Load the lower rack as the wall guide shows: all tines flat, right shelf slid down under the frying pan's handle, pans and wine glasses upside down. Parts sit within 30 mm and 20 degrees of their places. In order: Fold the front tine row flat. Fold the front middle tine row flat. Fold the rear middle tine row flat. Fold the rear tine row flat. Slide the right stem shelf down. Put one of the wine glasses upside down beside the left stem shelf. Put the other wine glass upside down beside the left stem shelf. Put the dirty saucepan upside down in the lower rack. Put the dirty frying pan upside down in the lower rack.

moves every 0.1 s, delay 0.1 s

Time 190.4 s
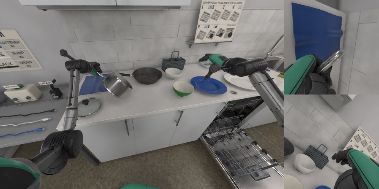C541 R589562378499581558492442581096t515488623i522606624m503606626r487606622l472604602e607572255 L428562406541497591545414476000t516435602i521458564m505458564r490462559l477462555e431588285 E509537

L496466491495500488500i499502500m500505498l502502498
hold
L500498499
L500498500498500497500
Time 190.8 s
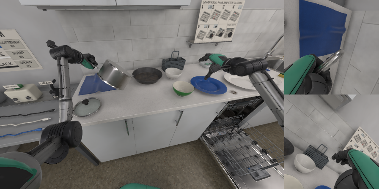C541 R589562378499581558493442581096t515488623i522606624m503606626r487606622l472604602e607572255 L426550403541495591531407481000t516436602i521458564m505459564r490462559l478463554e430582290 E509537

hold
L500498499497500496500i500499499m500501500l500499500
Li500499498
L500498499i499499497m500501499l500499501
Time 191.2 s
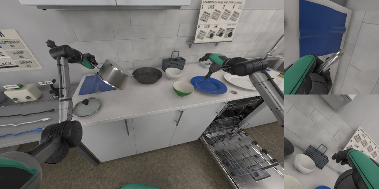C541 R589562378499581558492442581096t515488623i522606624m503606626r487606622l472604602e607572255 L426550403541495591530407481000t516436602i521458564m505459564r490462559l478463554e430582290 E509537

Lm500503498l501500500
Li499501498m501505498l501501499
Li500502498l502502497
hold
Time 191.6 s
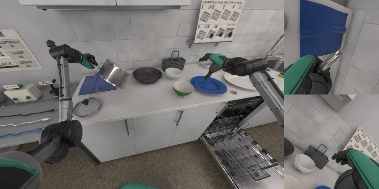C541 R589562378499581558493442581096t515488623i522606624m503606626r487606622l472604602e607572255 L426550403541495591530406482000t516436602i520457563m505459564r490462559l478462556e430582290 E509537

hold
L500498499497500497500
hold
L500498499498500497500
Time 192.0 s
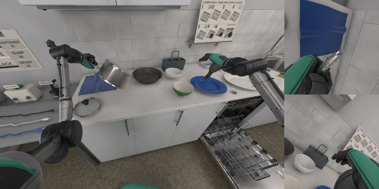C541 R589562378499581558493442581096t515488623i522606624m503606626r487606622l472604602e607572255 L426550403541495591530406482000t516436602i521458563m506460564r490462559l479463554e430582291 E509537

hold
hold
hold
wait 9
B502498496
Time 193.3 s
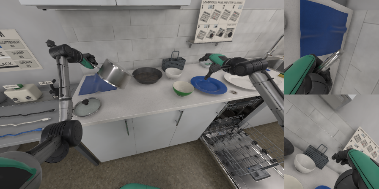C541 R589562378499581558493442581096t515488623i522606624m503606626r487606622l472604602e607572255 L426550403541495591530406482000t516436602i521458563m506460564r490462559l479463554e430582291 E509537

B506494489
B510490482
B514486476
B518482469
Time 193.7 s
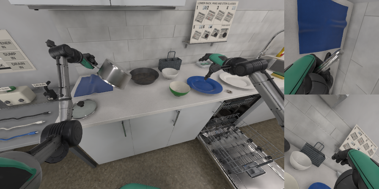C541 R589561378499581558492442581096t515488623i522606624m503606626r487606622l472604602e607572256 L426550403541495591529406482000t516436602i521458563m506460564r490462559l479463554e429582290 E509537

B521478462
B524474455
B527470450
B530467445
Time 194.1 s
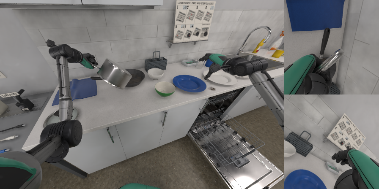C541 R589561378499581558492442581096t515488623i522606624m503606626r487606622l472604602e606572256 L426550403541495591529406482000t516436602i521458563m506460564r490462559l479463554e428582288 E509537

B532465440
B535462435
B537460431
L502498499 B538457428
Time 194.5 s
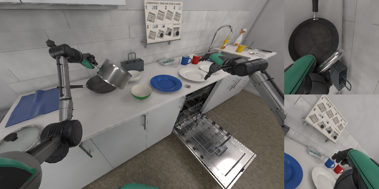C541 R589562378499581558492442581096t515488623i522606624m503606626r487606622l472604602e605572256 L426550403541495591530406482000t516436602i521458563m506460564r490462559l479463554e426582287 E509537

B539456426
B540454424
L502497498499500497500 B541454423
B541453422
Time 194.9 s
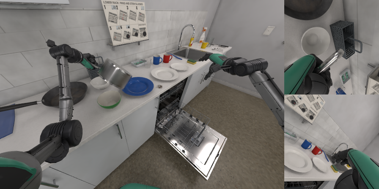C541 R589562378499581558492442581096t515488623i522606624m503606626r487606622l472604602e604572256 L426550403541496591530406482000t516436602i521458563m506460564r490462559l479463554e426582287 E509537

B541454422
B541454422
L500497497 B541454424
B539455426
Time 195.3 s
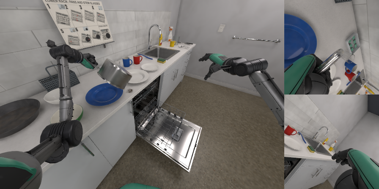C541 R589562378499581558492442581096t515488623i522606624m503606626r487606622l472604602e604572256 L426550404541495591529406482000t516436602i521458563m506460564r490462559l479463554e426582286 E509537

B538457428
B536460431
B535462435
B532465440
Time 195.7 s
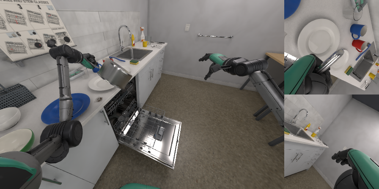C541 R589562378499581558493442581096t515488623i522606624m503606626r487606622l472604602e604572256 L426550403541495591530406482000t516436602i521458563m506460564r490462559l479463554e426582287 E509537

B530468445
B527471450
B524474456
B521478462
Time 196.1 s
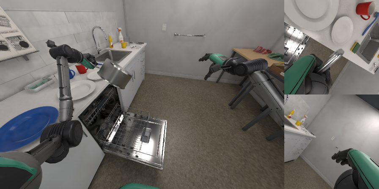C541 R589562378499581558493442581096t515488623i522606624m503606626r487606622l472604602e605572255 L426550404541495591530406482000t516436602i521458563m506460564r490462559l479463554e427582288 E509537

B517482469
B514486475
B510490482
B506494489
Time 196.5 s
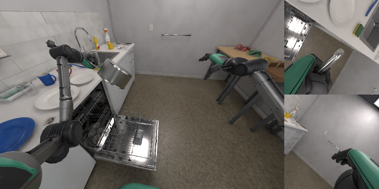C541 R589562378499581558493442581096t515488623i522606624m503606626r487606622l472604602e606572255 L426550404541495591530406482000t516436602i521458563m506460564r490462559l479463554e428582289 E509537

hold
hold
hold
hold
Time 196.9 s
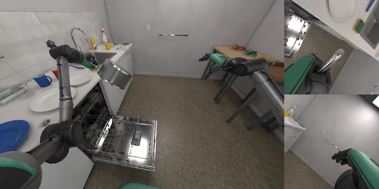C541 R589562378499581558492442581096t515488623i522606624m503606626r487606622l472604602e607572255 L426550404541495591529406481000t516436602i521458563m506460564r490462559l479463554e430582291 E509537

hold
L501498500497500498500
hold
hold
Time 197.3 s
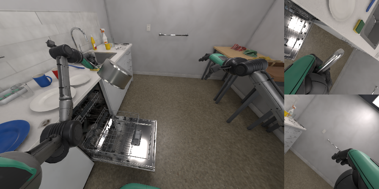C541 R589562378499581558493442581096t515488623i522606624m503606626r487606622l472604602e607572255 L426550404541496591530406482000t516436602i521458563m506460564r490462559l479463554e430582290 E509537

hold
hold
hold
E507501
E530503
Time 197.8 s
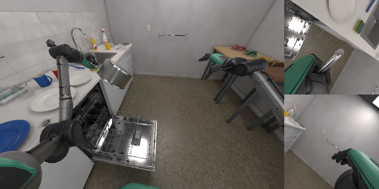C541 R589562378499581558493442581096t515488623i522606624m503606626r487606622l472604602e607572255 L426550404541496591530406482000t516436602i521458563m506460564r490462559l479463554e430582291 E509537

E561506
E587509
E594510
E578508
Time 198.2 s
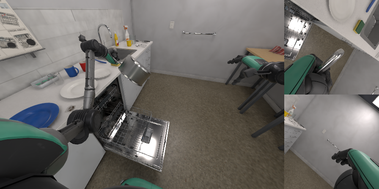C542 R622561353513581557512442580096t515488623i522606624m503606626r487606622l472604602e611572229 L469549416561496579525406476000t516436602i521458563m506460564r490462559l479463554e447581306 E522539

hold
hold
hold
hold
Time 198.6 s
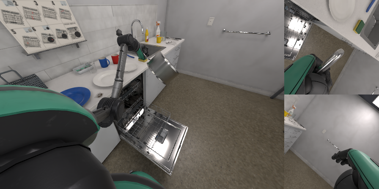C543 R646561325525581553529442576096t515488623i522606624m503606626r487606622l472604602e609571206 L510549419577496564519406471000t516436602i521458563m506460564r490462559l479463554e465581316 E535540

hold
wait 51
L497519491498496499500
L495539484499492498500
L494553480499490498500
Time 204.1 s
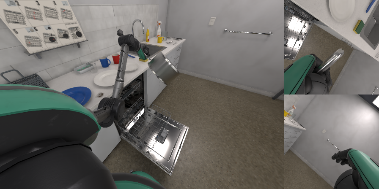C543 R647561324525581553529442576096t515488623i522606624m503606626r487606622l472604602e609571205 L511551418576495565519406471000t516436602i521458563m506460564r490462559l479463554e465583314 E535540

L493550481500490497500i500500501m499500500l499499500
L492552483500491497500l498499501e493529458
L491552485500493495500m500501500l498499501
L489552488500495494500i500501500m501503500
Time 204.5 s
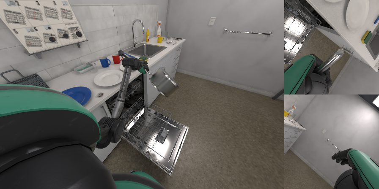C543 R647561324525581553529442576096t515488623i522606624m503606626r487606622l472604602e609571206 L508573411566492574522407470000t516435602i521458564m505458564r490462559l478462555e462597298 E535540

L488552489500495494500i500502499m501505499l500501498
L488553491501497493500m502505498l502502497e490513468
L488553492501498492500e485510473
L486553495501499491500i499500499m500501500l502501499e480506481
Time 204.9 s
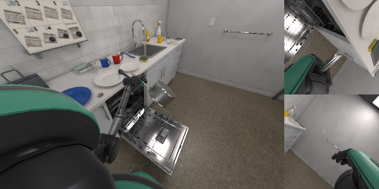C543 R647561324525581553529442576096t515488623i522606624m503606626r487606622l472604602e609571206 L503595407561485578518407467000t516436602i521458564m506459564r490462559l477462555e459604283 E535540

L485552497501501490500l502500499e476503489
L484552499501503488500m498501500e465498499
L485549501500504488500i500500498m498503499e454492512
L486538502499503490500m499504499l500500498e453486520
